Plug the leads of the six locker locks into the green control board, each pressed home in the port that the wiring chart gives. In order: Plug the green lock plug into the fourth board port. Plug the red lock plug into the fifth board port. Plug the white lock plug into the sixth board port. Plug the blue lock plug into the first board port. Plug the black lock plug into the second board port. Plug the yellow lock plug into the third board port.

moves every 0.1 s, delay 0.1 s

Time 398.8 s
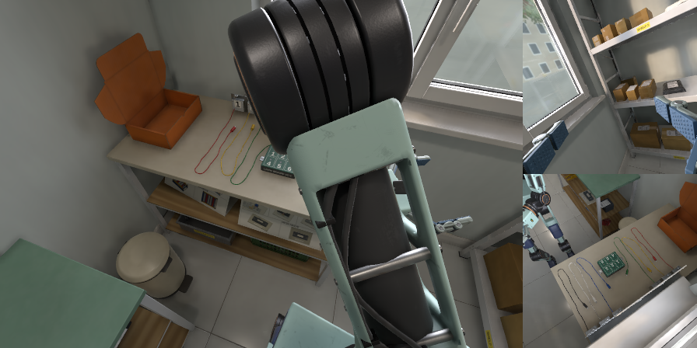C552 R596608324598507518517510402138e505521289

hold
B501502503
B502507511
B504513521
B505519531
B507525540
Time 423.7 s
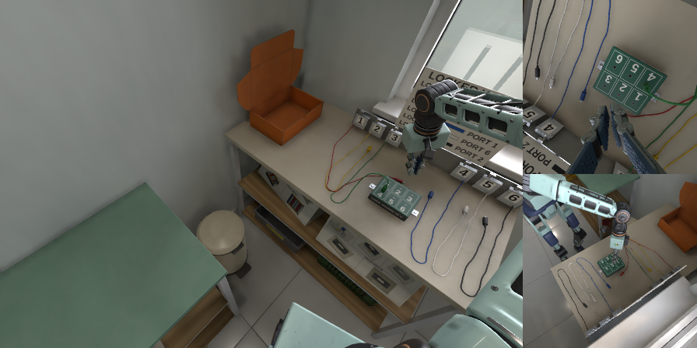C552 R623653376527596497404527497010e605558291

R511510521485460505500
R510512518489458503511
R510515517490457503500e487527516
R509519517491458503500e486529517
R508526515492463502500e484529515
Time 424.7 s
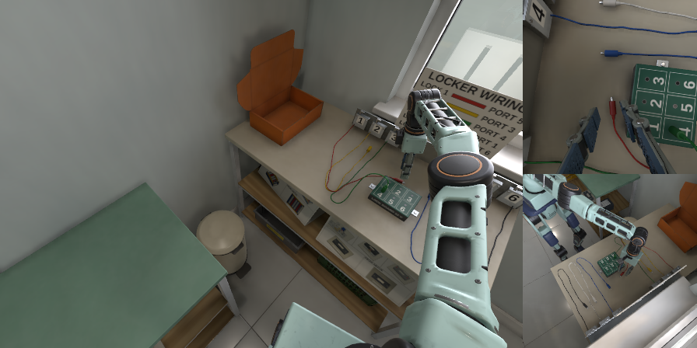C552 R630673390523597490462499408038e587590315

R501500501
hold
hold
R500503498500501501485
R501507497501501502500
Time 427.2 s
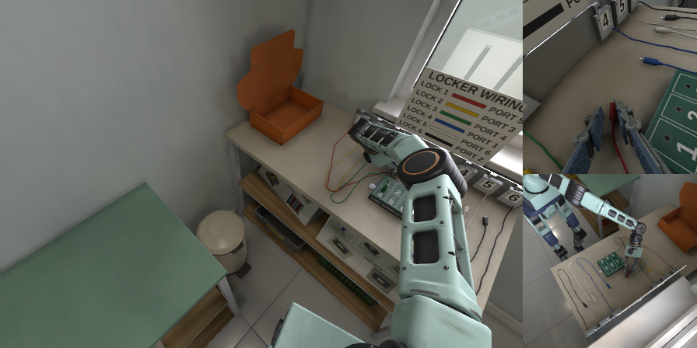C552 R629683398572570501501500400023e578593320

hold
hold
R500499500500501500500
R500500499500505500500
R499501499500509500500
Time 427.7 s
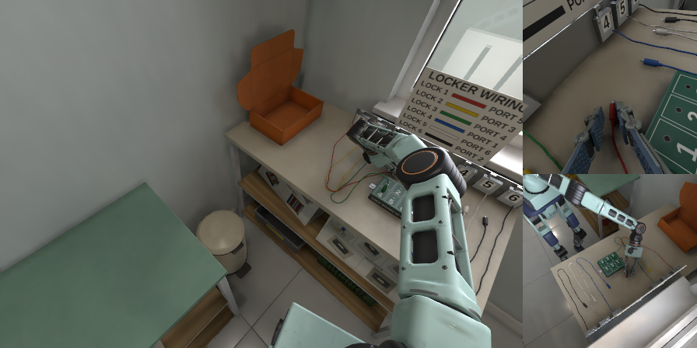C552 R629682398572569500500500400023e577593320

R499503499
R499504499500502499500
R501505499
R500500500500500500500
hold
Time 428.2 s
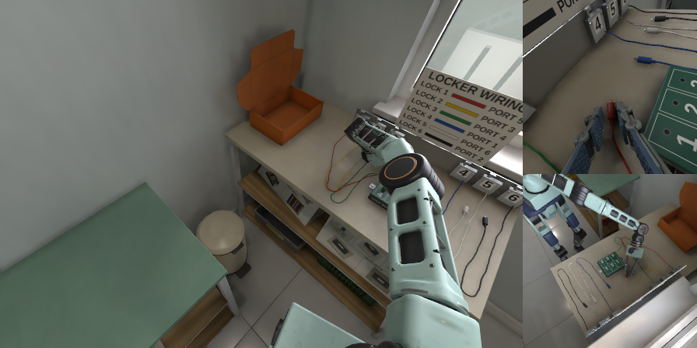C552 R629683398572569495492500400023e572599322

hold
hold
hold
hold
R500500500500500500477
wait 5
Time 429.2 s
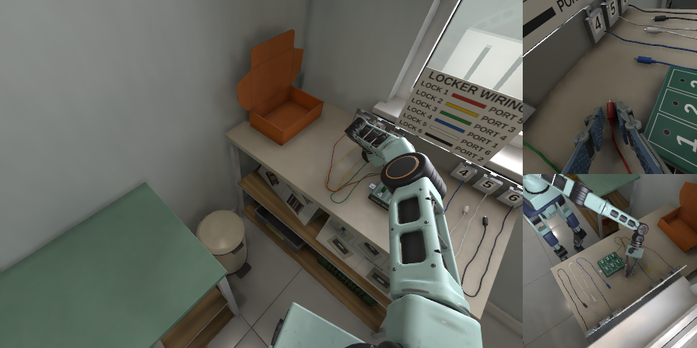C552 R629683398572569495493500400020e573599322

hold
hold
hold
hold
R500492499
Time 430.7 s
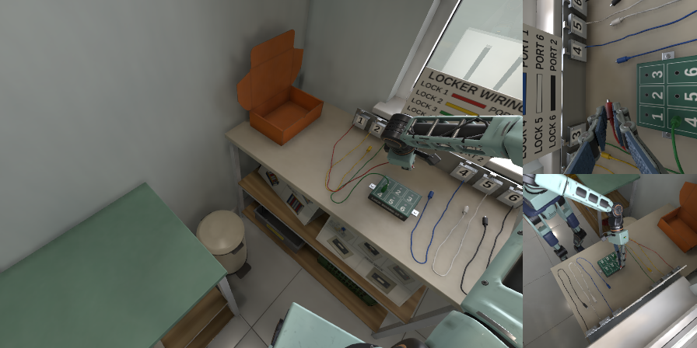C552 R623656383555578531458558430013e601554293

R492492476528518528500e533493440
R491497476526518530500e534506438
R491502477524518531500e534520437
R492506477522518533500e532533436
R492511478519517535500e529544434
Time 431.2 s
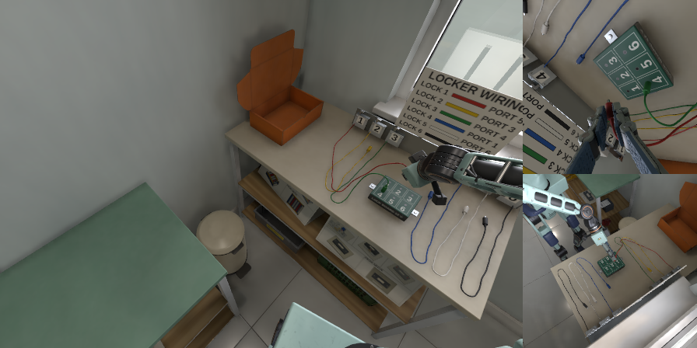C552 R618654370529578556413546481012e618553261

R493518480516516534500
R494526484511513527500
R495529489506508519500
R497525494503504509500
R500516498
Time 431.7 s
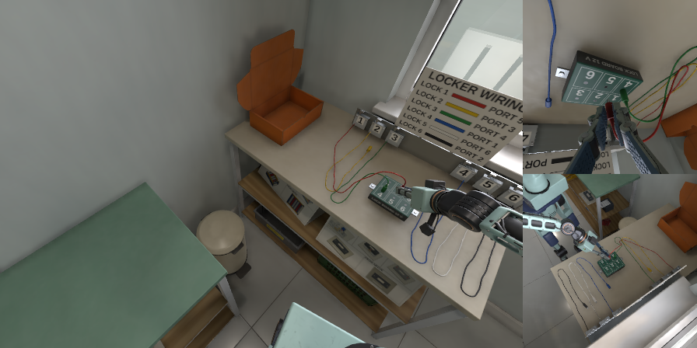C552 R615665361507573568400502508013e628577235

R500507500
R500502500
hold
hold
R500504501499500500500
R500508502
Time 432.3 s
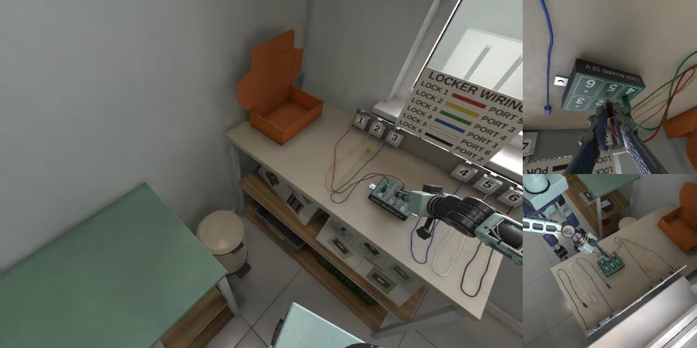C552 R615669360507572569400500509013e628582234

R500509502
R500508500
R500507499
R499508499
R499509499499500500500
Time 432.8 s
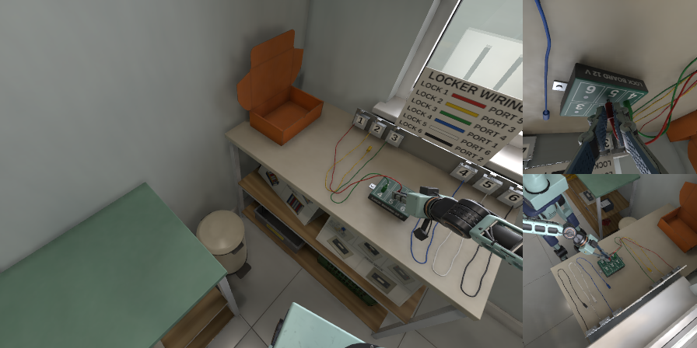C552 R615673361507572569400501509013e628586235

R499510498
R499514498
R498517497
hold
hold
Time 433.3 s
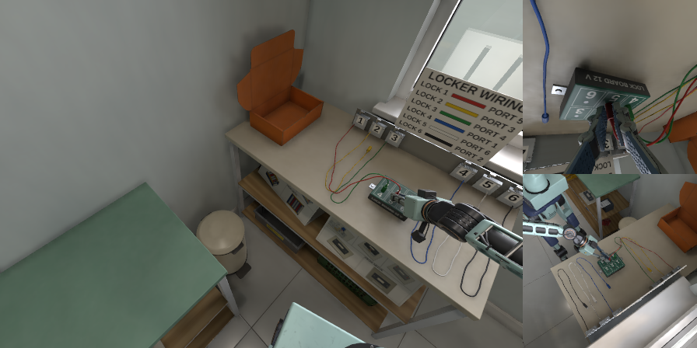C552 R615675361507571570400501509013e629590234

R499505499
R500499500
R500498500
R500498500
hold
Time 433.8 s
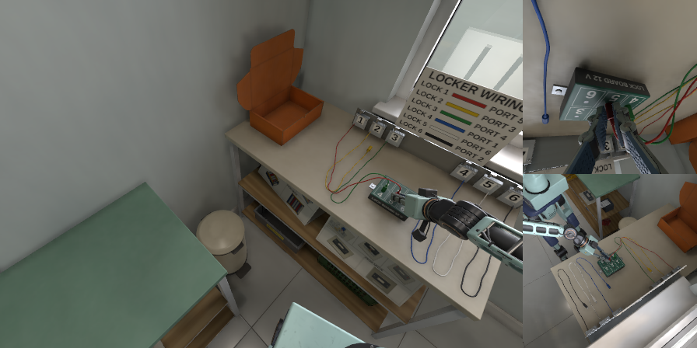C552 R615675361507573568400501509012e628587235

hold
R500498500500500500510
R500498500500500500509
hold
hold
R500498496
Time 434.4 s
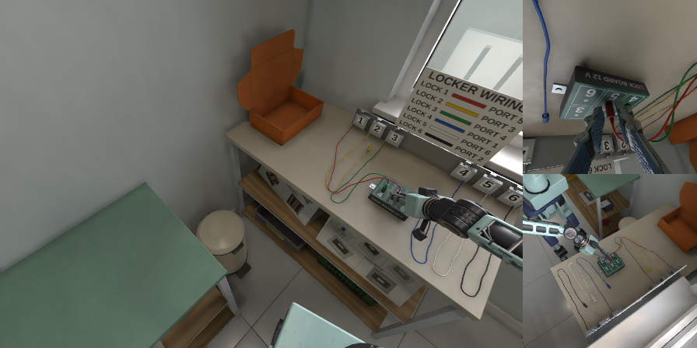C552 R615674361507573568400501509023e628586236

R499491491
R499480481
R498468470
R498460462500499498500
R497457460500496495500
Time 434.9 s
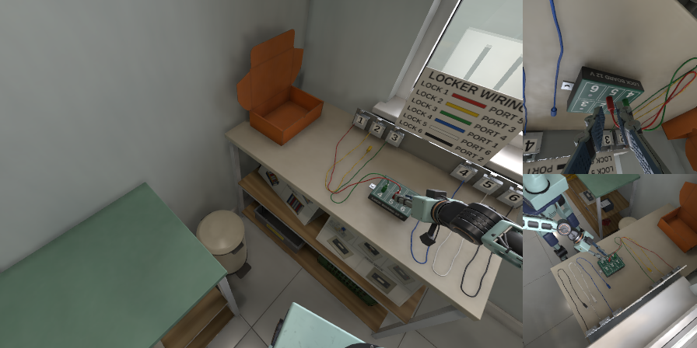C552 R614665353507573568400501509022e627578227

R505464468499490487500
R518474482497481476500
R528485495495475468500
R532491502494474466500
R534494504493474465500
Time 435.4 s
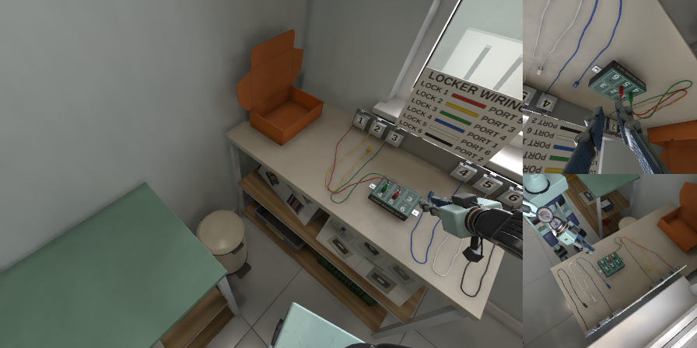C552 R620649339514572568407534484022e618551218

R535496505492474465500
R535498506491474466500
R536500507489474465500
R535503507488475466506e501498518
R534505508487476467500e506507514
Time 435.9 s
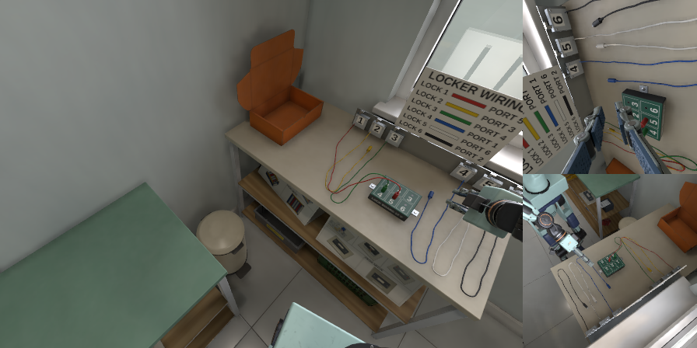C552 R639647342527570566464571439022e614540230

R535508508486476467514e506509517
R534511509484475467500e507511518
R533514509483476468516e508514519
R534518508482477469500e509517521
R533525509482477471513e511524521
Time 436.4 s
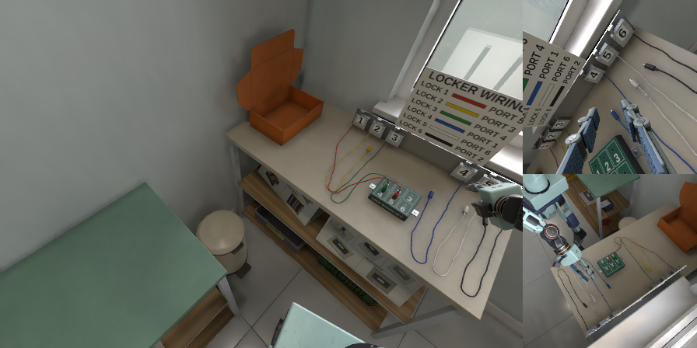C552 R658652346540568561537549421044e617545239

R532534510482478473500e513533523
R527541510485483479500e515542516
R520544508490489486500e514545511
R513538505496495493500e510538508
R506526504499498498500e506526504
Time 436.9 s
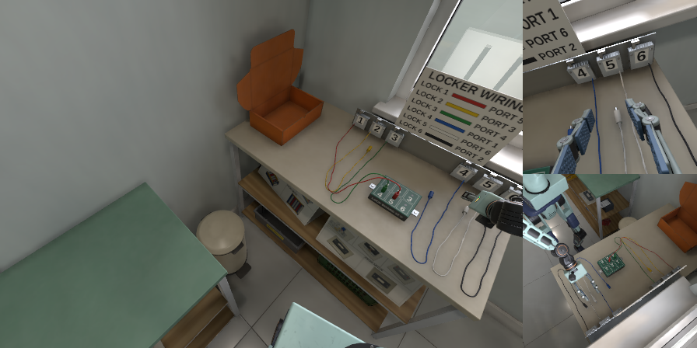C552 R673668351548567557574504433057e624563249

R502514502
R500505500
hold
hold
hold
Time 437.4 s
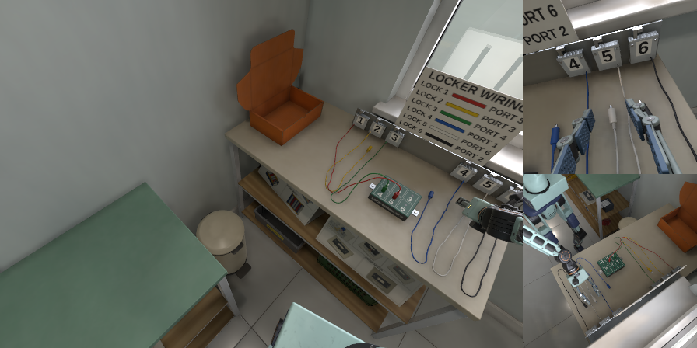C552 R675678352548567556576500435057e626571250

R500502500500501500470
R500504501500502500500
R500505501500502500500
R500505501500503500500
R500505501
R500506501
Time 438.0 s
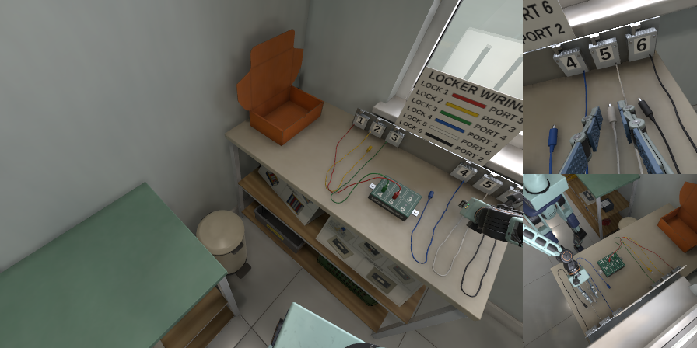C552 R675680352550567555574500433027e626573252

R501506500
R500506500
R500505500
R500505500
R500505500
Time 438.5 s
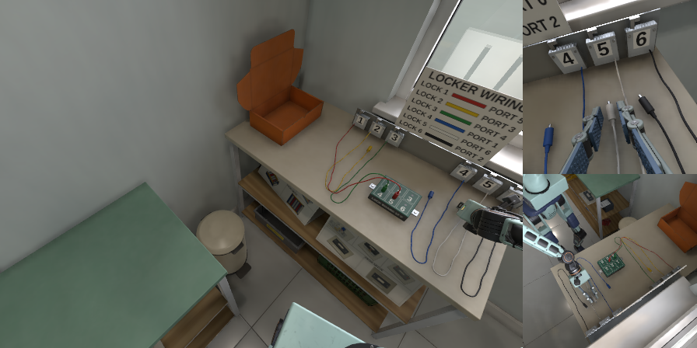C552 R675683353550567555573500432027e626575252

R500506500
R500500500
hold
hold
hold
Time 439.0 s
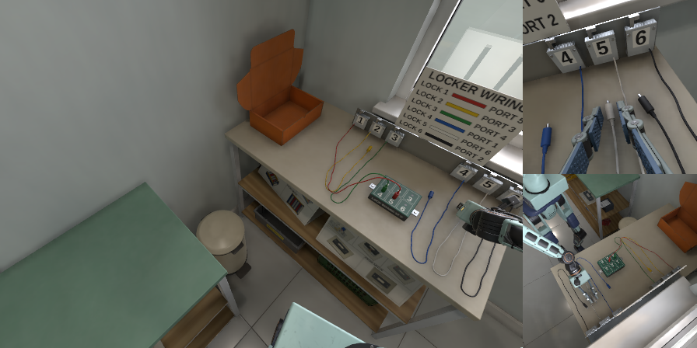C552 R675684352551567554573500432027e627576252

hold
hold
R500500501500500500472
hold
R500500500
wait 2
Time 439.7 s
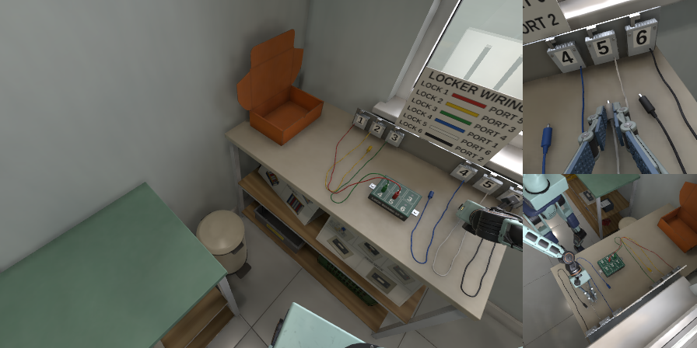C552 R675684353550567554573500432013e627576252

hold
hold
hold
R499491500
R497481500501502501500
R491466500505506507500
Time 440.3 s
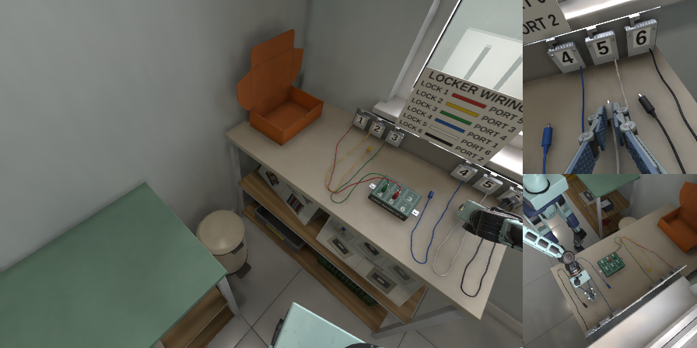C552 R675683353550567555573500432012e626575252

R483458500511511514500
R477459499516517522500
R474466500519521528500
R473474500519523530500e501498470
R472480500519524532500
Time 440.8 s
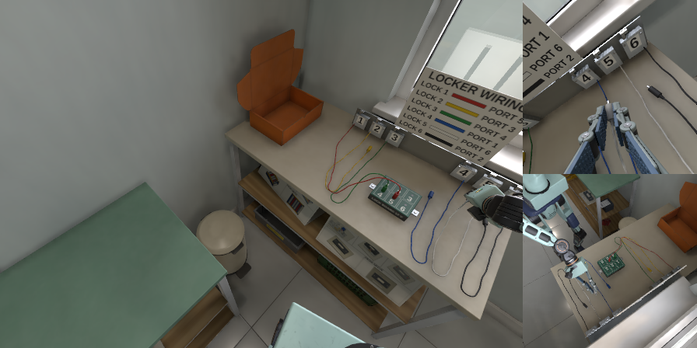C552 R666663353544568558549536421012e624562243

R472485500517525533500
R472488501516525533500
R472491501515525533500
R472493500514526534500
R472496500512525535500e503525483
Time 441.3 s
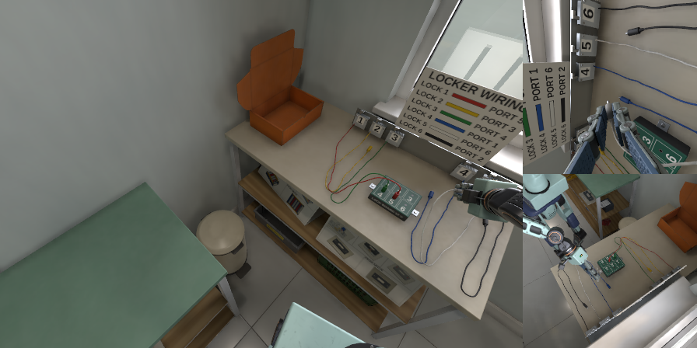C552 R650655353531571564478570433012e625568229

R471499501510525535500e503528485
R471502501508526534500e503531489
R471505501507527534500
R470510501506527535500
R471516501504526534500
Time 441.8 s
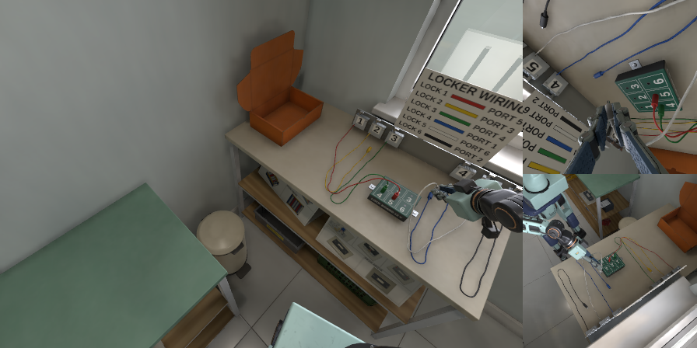C552 R636655353518573566418548469012e627584222

R474523501503522528500
R478529501502517521500
R488526501501509512500e497530501
R495519500
R499509499
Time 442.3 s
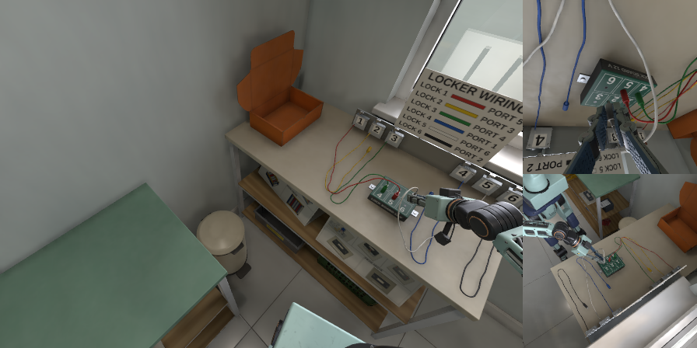C552 R623666354507574567400501509012e626603221

hold
hold
hold
R500505500499500499500
R500510499498500498500
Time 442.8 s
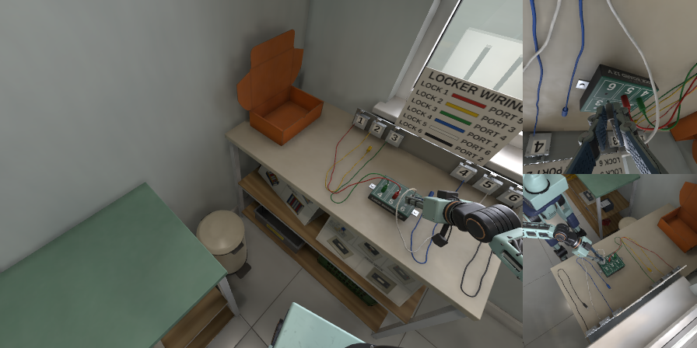C552 R622669354506574567400500509012e626603221

R500511499
R500508499
R500507499
R500507499
R499509499
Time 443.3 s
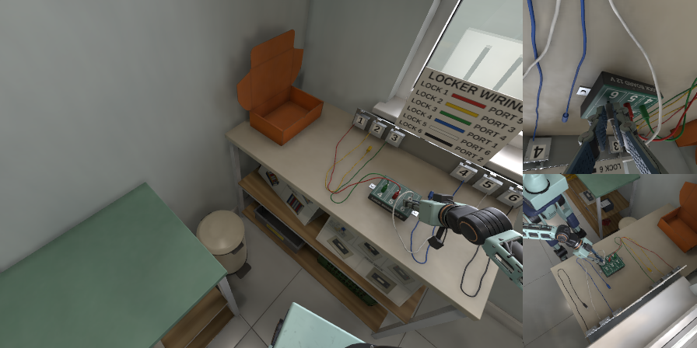C552 R622673354508575566400502509012e626605222

R499511498
R499514498
R499517497
R498514498
R498512498
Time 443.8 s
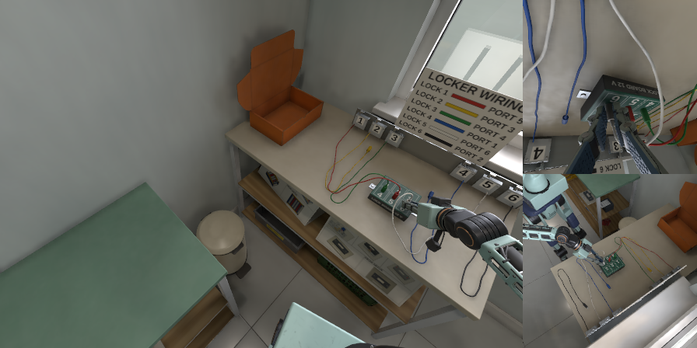C552 R622675354508573568400502509013e625608221

R499506499
R500500501
R500498501
Re500502502
hold
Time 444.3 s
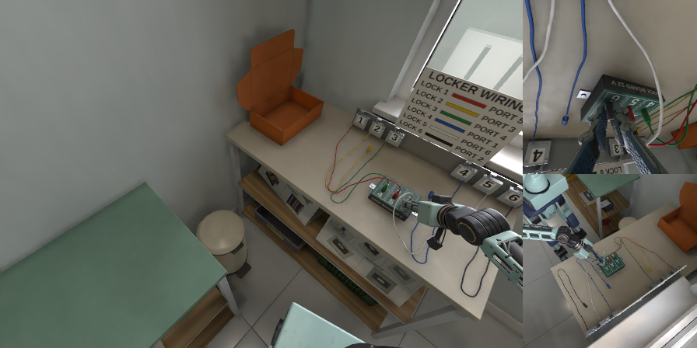C552 R622675354508576565400502509012e625605222

hold
R500499500501500500510
R500499500501500500509
hold
hold
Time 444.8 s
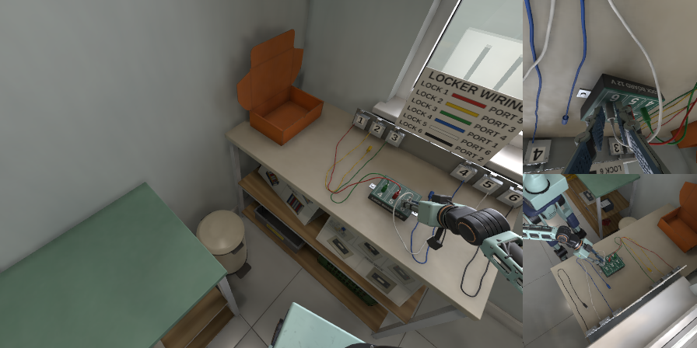C552 R622675354508575566400502509022e625607222

R500499499
R499494494
R499486487
R498474477
R497463468499500499500
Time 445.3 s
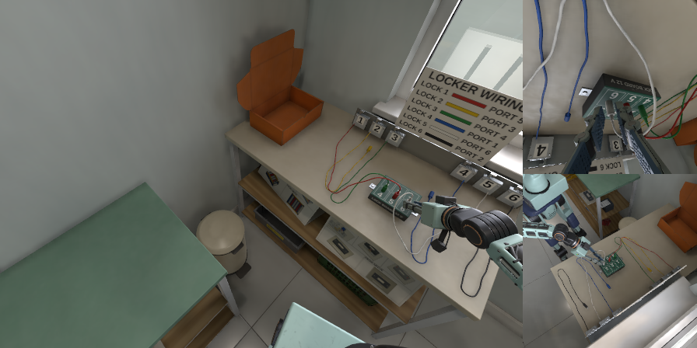C552 R622670350508575566400502510022e625605219

R496457463499498497500
R497458466499493493500
R504467481498484483500e493463481
R511478498497476472500
R515488510495473468500
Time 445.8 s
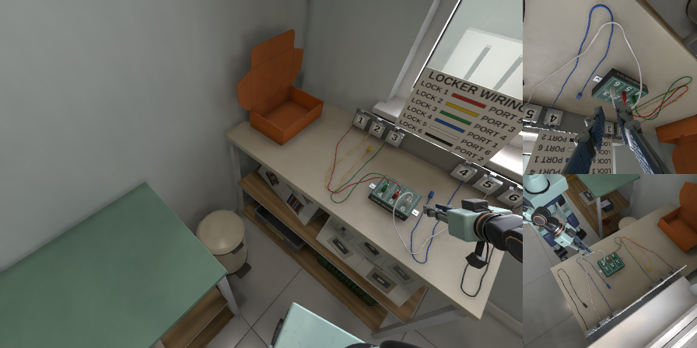C552 R622650335512575566402521494022e621585203

R517492515493472466500
R517495518492472467500
R517497519492472467500e503473529
R518500519491473467500e502477530
R518502519489473468506e500475534
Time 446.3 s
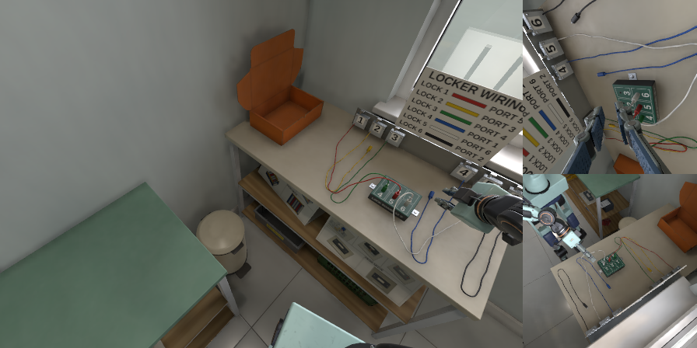C552 R631647344524573564449565445022e623568215

R517504520488473468500
R517505520487474468515
R517508520486474469500
R517512521485474470516
R517517521484475470500e495493544
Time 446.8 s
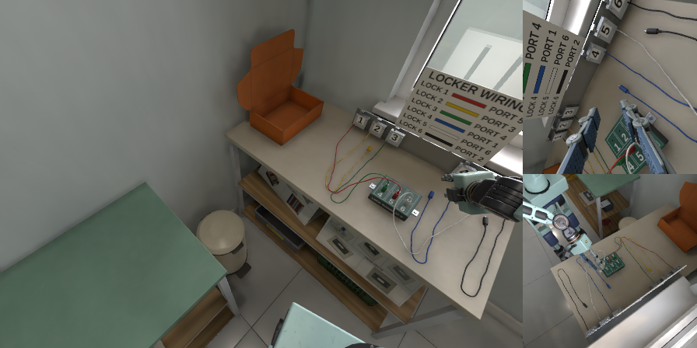C552 R640649354534572561516559421038e622555235

R517521521483475470513e495499545
R517530521483476473500e496508546
R517538521484479476503e498518544
R514543517488485483500e501528535
R510542512493491491500
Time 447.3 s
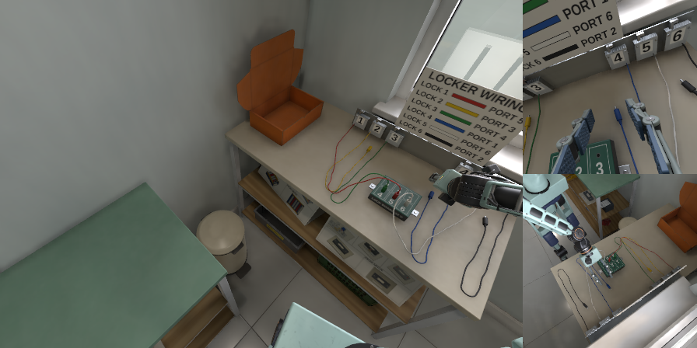C552 R650666366545570556573507433058e620557259

R505532506497497496500
R502521502
R500511500
hold
hold
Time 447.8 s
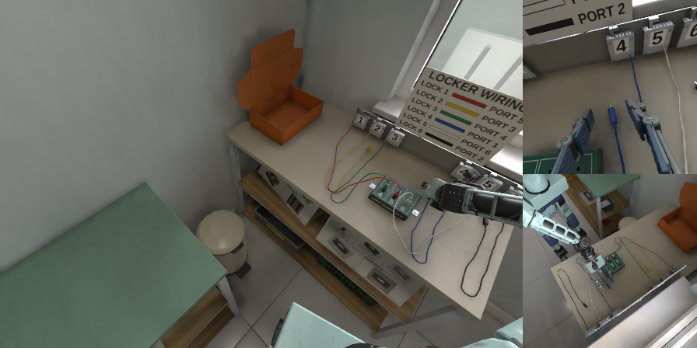C552 R652678369546570555577499436058e621568267

hold
R500501500501500501470
R500502500501500500500
R501504500501500499500
R500505501502500499500
R501506500
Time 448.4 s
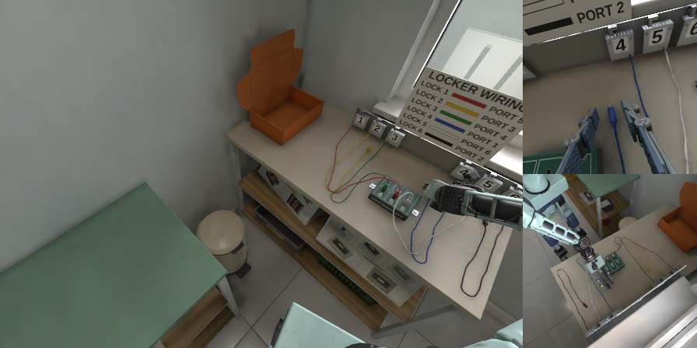C552 R652678369546569556577500436042e622570266

R500506500501500500500
R500506501
R499505501
R499506500
R500506500
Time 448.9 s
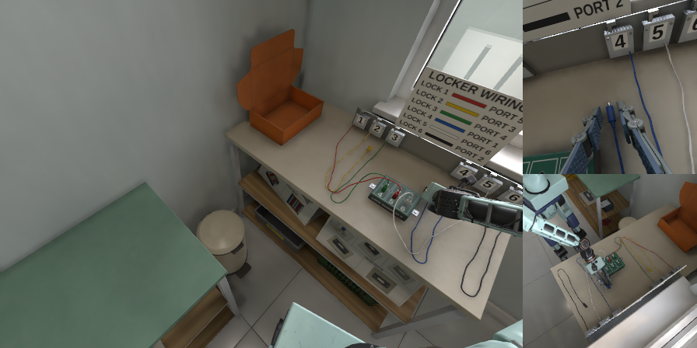C552 R652682369547568557577501436028e623574266

R500506500
R500505500
R500500500
hold
hold
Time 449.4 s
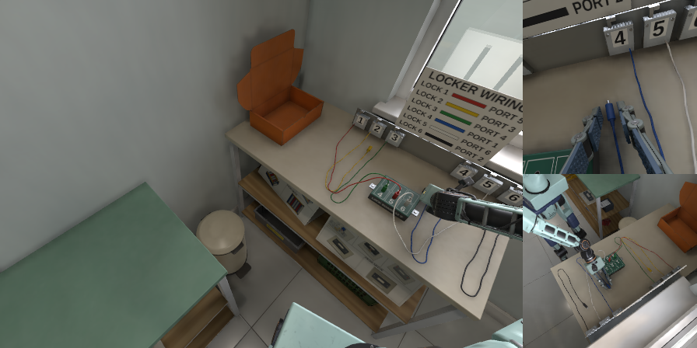C552 R652683369547567557577501436028e623575266

hold
hold
hold
R500500500500500500472
hold
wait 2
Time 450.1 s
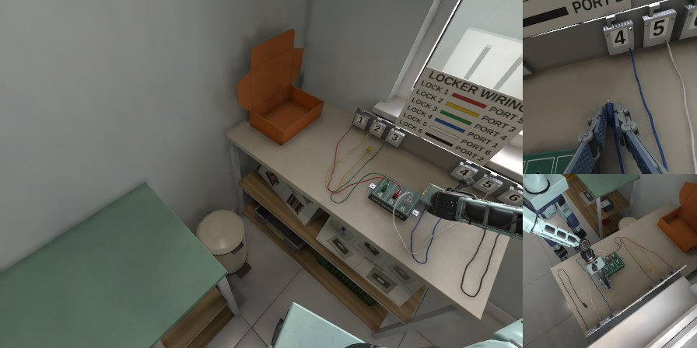C552 R652683369547568557577501436013e623575266

hold
hold
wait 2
R500491500
R498480500501501501500
R493466501505506508500
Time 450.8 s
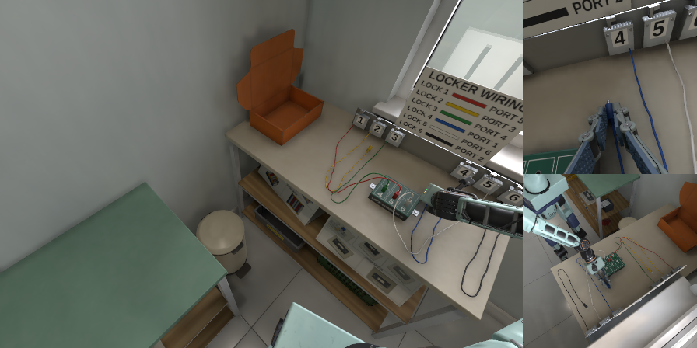C552 R652682369547568557577501436012e623574266

R488457503510512515500
R485459503515518523500e503484475
R483468504518522528500e507499472
R482475504518524531500e508508474
R481480505517525533500e508514476
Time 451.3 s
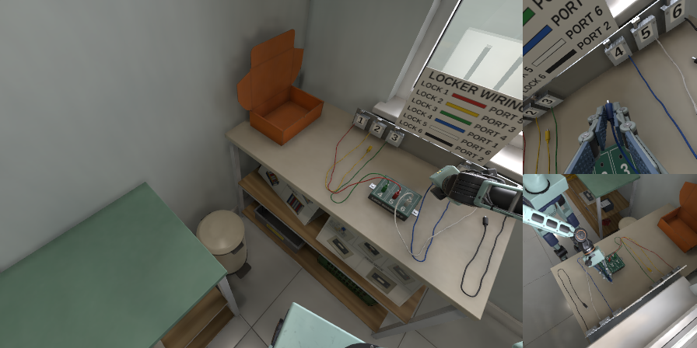C552 R647664370542569560558531424012e624564256

R482484505516526533500
R482488504515526533500
R481491504513526534500
R481494505512526534500e506529487
R482496505511527534500e505533490
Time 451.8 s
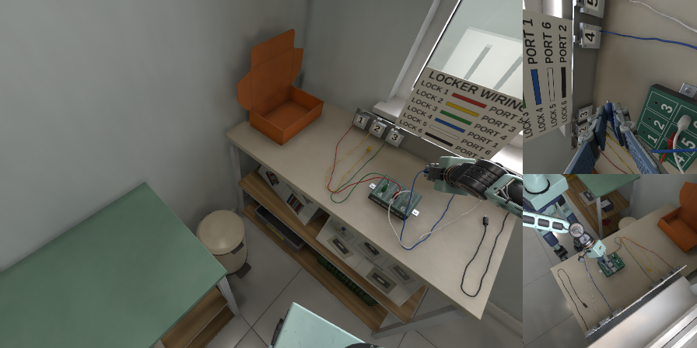C552 R637655373529571565487570430012e627573246

R481499505509527534500e504533491
R481502505508526534500e502532496
R481505505507527535500e500534499
R480510505505527535500e499536499
R480514505504526533500e497537502
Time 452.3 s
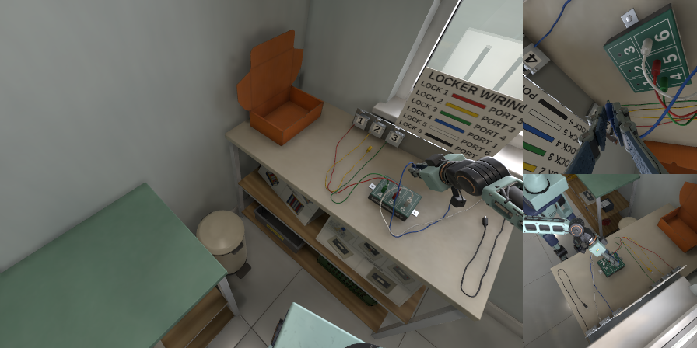C552 R626655376515573567414543472012e628592242

R483524505503522527500e495538503
R486530504502517521500
R491526503501510511500e497515503
R496519501e500498504
R499509500
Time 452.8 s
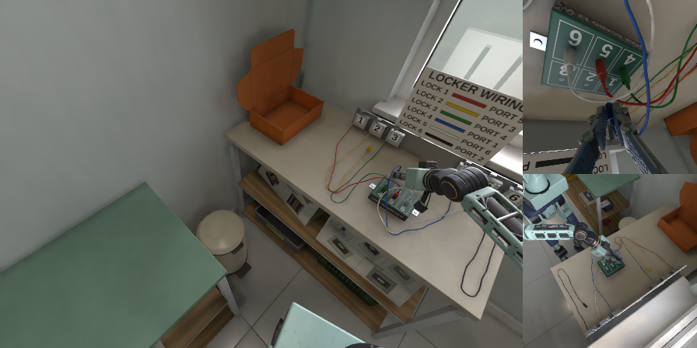C552 R617667378506573568400501509012e626608244

hold
hold
hold
R501504499499500500500
R501508499498500500500
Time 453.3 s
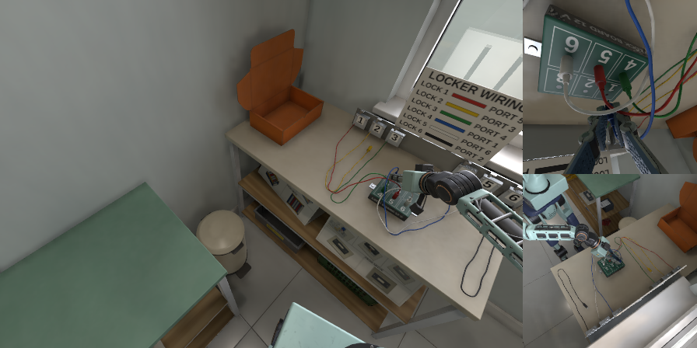C552 R617669378507574567400501509012e627607245

R500509500498500500500
R500508500
R500507499
R499507499
R499509498
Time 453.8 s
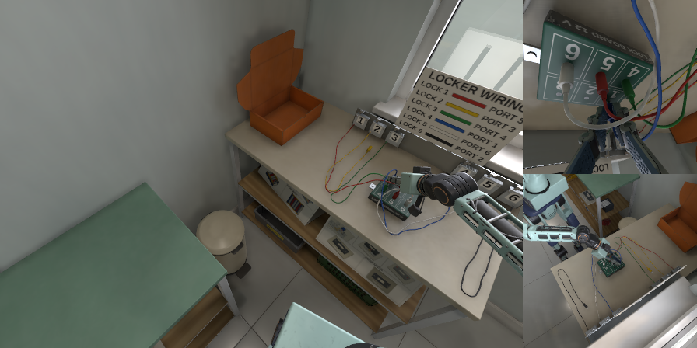C552 R617673378506574567400501509013e626607246

R499511498
R499514497
R499517497
hold
hold
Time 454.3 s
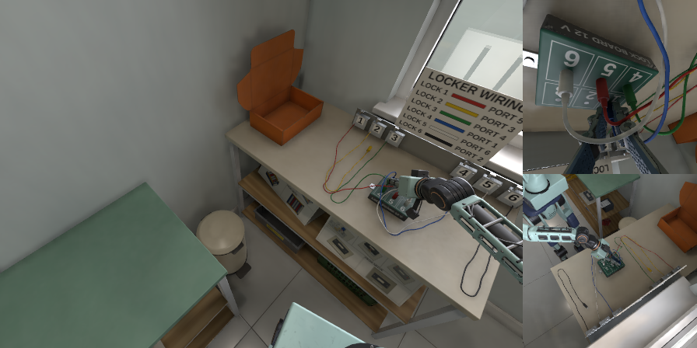C552 R617675378507573568400501509013e626610245

R500506499
R501499501
R501498501
hold
hold
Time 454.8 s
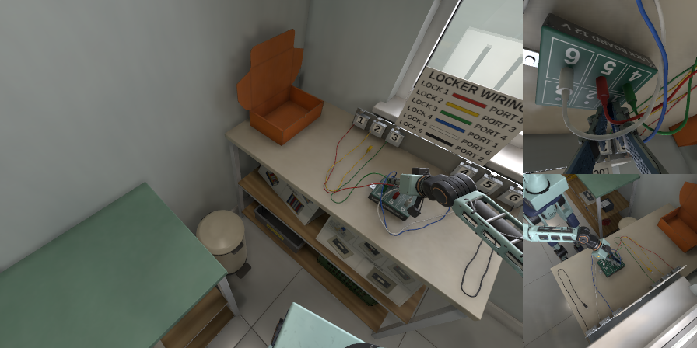C552 R617675378506575565400501509012e626607246

R500498500501500500510
R500498500501500500509
hold
hold
R500498497
